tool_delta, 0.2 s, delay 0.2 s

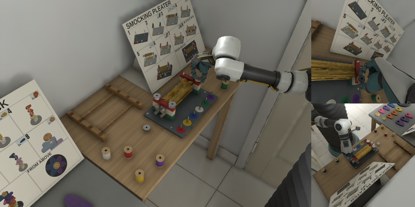R 191 691 831, 0 100 1, -39 -1 92, 7, tips 6 30 125, 25 60 126, 6 44 69, -10 42 62, -22 41 56. Base. Camera 789, 2 71 70, 100 -3 0

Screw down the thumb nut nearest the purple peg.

R500500500500500500493t514515495i493487495m500500500r500500499l500500500 B500500500
